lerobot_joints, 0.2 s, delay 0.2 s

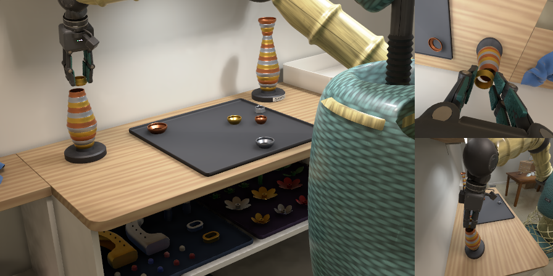R joints 133 -17 29 50 -22 -71 48, 916 199 242, 26 -6 -96, 19 98 -1, 35. Torso joints 497. Camera -550 918 669, 73 -57 -37, -63 -77 -5
{"j1.pos": 132.6, "j2.pos": -17.3, "j3.pos": 29.3, "j4.pos": 50.1, "j5.pos": -22.4, "j6.pos": -70.6, "j7.pos": 47.7, "grip.pos": 32, "t1.pos": 497.1}

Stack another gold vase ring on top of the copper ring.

{"j1.pos": 131.1, "j2.pos": -17.4, "j3.pos": 31.1, "j4.pos": 47.8, "j5.pos": -24.8, "j6.pos": -71.4, "j7.pos": 48.5, "grip.pos": 29, "t1.pos": 496.2}
